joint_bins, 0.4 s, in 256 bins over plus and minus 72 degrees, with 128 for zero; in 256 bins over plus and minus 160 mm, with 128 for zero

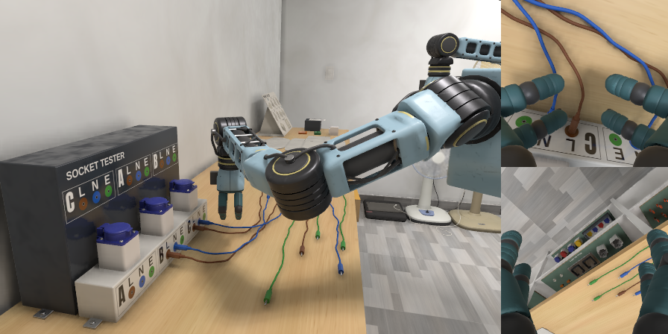R joints 146 69 -121 128 118 -96 -35, 345 -250 268, 0 0 -100, 0 100 0, 112, tips 19 -66 131, 19 66 131, -19 66 131, -19 -66 131. L joints 37 58 -30 91 65 -100 -18, 483 400 59, 0 0 -100, -83 56 -1, 31, tips 19 24 109, 19 -23 109, -19 -23 109, -19 23 109. Torso joints 661. Base. Camera -222 856 416, 78 -57 -26, -59 -81 0

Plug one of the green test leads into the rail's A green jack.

128 128 128 128 128 128 128 255 128 128 128 128 128 128 128 128 128 128 128 128 80 185 142 158 166 171 188 71 128 128 128 128 128 128 128 128 128 128 128 128 128 128 128 128
